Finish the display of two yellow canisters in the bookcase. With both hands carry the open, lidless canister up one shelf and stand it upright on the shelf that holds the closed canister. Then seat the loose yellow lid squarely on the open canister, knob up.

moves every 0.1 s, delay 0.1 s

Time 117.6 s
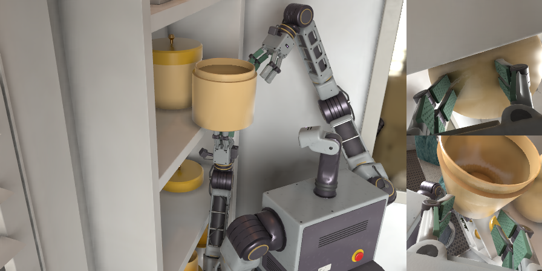C526 R546600579443574465448500585077e626644613 L520638566501400500469500405080e513780513

hold
hold
R498498497
R495498495
R494499494
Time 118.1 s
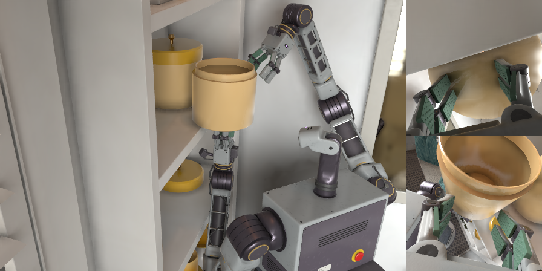C526 R545600579443574465447500585077e626644613 L520638566501400500469500405080e513780513

R494499493500501500500
R494499492500502500500
R494499490500503501500
R493500488500505501500
R491500487500506500497
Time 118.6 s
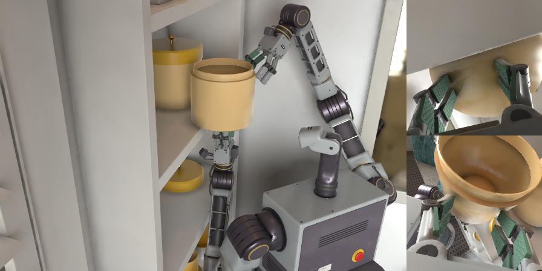C526 R542600575442574466450500587078e624643611 L520637566500400499469500405080e513780513

R488500485500507500500
R485500483500507501500
R483501482500508502500 L500498499
R482501483499508503500
R482501483499507503500e498497496
